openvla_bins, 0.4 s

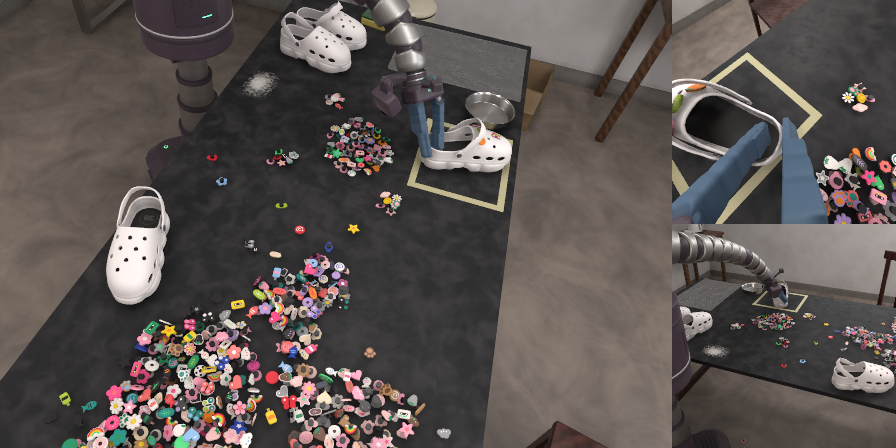R 245 -192 1385, 23 92 32, -81 37 -46, 24. Camera 1733, 9 -63 -77

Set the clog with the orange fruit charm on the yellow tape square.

121 103 113 129 128 127 118
